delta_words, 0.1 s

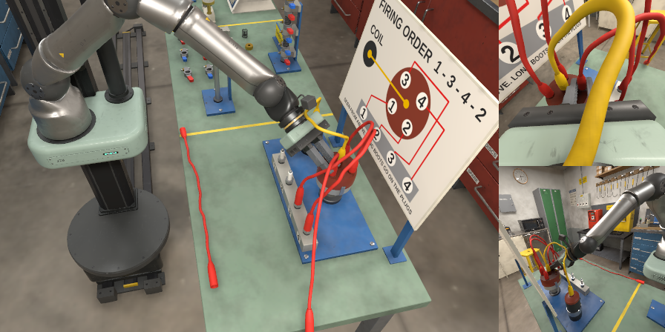R 192 680 590, 63 50 -59, -68 -1 -73, 17. Base. Camera 832, 1 76 66, 100 -1 0

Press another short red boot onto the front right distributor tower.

R right 0 open 15 B500500500
